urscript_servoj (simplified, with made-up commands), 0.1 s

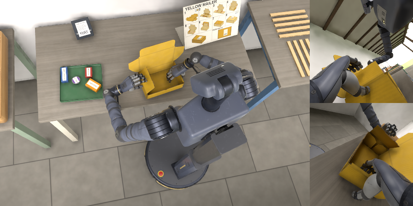R joints 22 38 -45 103 69 -63 -49, 411 -101 16, 1 3 -100, 7 100 3, 73, tips 15 3 124, 21 91 125, 4 91 125, -13 91 122, -27 92 108. L joints 15 26 -20 64 138 -94 -106, 427 133 111, -7 -95 -32, 3 32 -95, 61, tips 15 -8 124, 21 -83 125, 4 -83 125, -12 -84 122, -28 -85 109. Torso joints 742. Base. Camera -159 426 1534, 29 -20 -94, -42 -90 6
right: servoj([0.3753, 0.6565, -0.7934, 1.7941, 1.2056, -1.1038, -0.8604])
right: rq_move(61)
right: set_thumb([0.015, 0.003, 0.124])
right: set_index([0.021, 0.091, 0.125])
right: set_middle([0.004, 0.091, 0.125])
right: set_ring([-0.013, 0.091, 0.122])
right: set_little([-0.027, 0.092, 0.108])
left: servoj([0.2629, 0.4535, -0.3415, 1.1231, 2.4152, -1.6485, -1.8492])
left: rq_move(94)
left: set_thumb([0.015, -0.008, 0.124])
left: set_index([0.021, -0.083, 0.125])
left: set_middle([0.004, -0.083, 0.125])
left: set_ring([-0.012, -0.084, 0.122])
left: set_little([-0.028, -0.085, 0.109])
set_torso([0.742])
set_base([0.000, 0.000, 0.0000])

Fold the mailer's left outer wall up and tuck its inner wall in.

right: servoj([0.3800, 0.6488, -0.8058, 1.7784, 1.1867, -1.1147, -0.8517])
right: rq_move(59)
right: set_thumb([0.015, 0.004, 0.124])
right: set_middle([0.004, 0.093, 0.127])
left: servoj([0.2702, 0.4497, -0.3457, 1.1013, 2.4148, -1.6583, -1.8583])
left: rq_move(112)
left: set_thumb([0.016, -0.016, 0.124])
left: set_index([0.021, -0.080, 0.125])
left: set_middle([0.004, -0.080, 0.125])
left: set_ring([-0.012, -0.083, 0.122])
set_base([0.000, 0.000, 0.0003])
